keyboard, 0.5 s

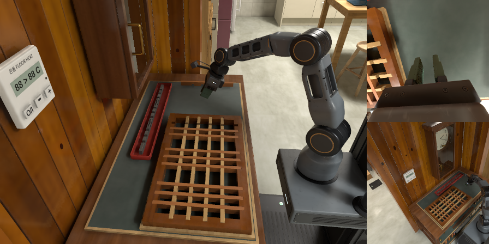R 77 624 1030, -42 91 4, 11 1 99, 24. Camera 1488, -2 61 80, 100 3 0

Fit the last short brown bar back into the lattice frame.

> d11 f1 w114
